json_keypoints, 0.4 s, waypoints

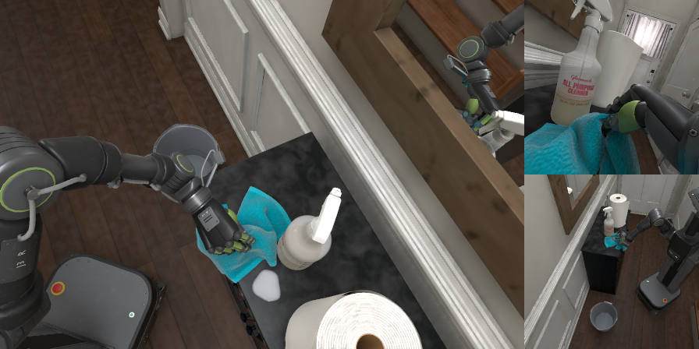R 324 -466 877, 1 -64 -77, -71 -55 45, 2, tips 15 38 113, 26 54 111, 7 57 117, -12 47 55, -26 45 51. Camera 172 -480 1611, 39 4 -92, 31 -95 9
{"arm": {"points": [323.7, -389.6, 969.4, 332.0, -459.9, 871.9, 316.8, -471.8, 881.6], "thumb": [14.8, 38.0, 113.4], "index": [25.6, 54.3, 110.6], "middle": [7.1, 57.5, 116.5], "ring": [-11.7, 47.5, 55.2], "little": [-26.2, 45.4, 51.3]}}

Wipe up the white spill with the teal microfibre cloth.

{"arm": {"points": [290.0, -428.3, 921.8, 297.6, -498.9, 824.6, 283.5, -509.9, 833.5], "thumb": [23.6, 82.2, 85.8], "index": [20.8, 36.5, 101.4], "middle": [3.1, 30.2, 99.8], "ring": [-11.7, 47.5, 55.1], "little": [-26.1, 45.4, 51.4]}}
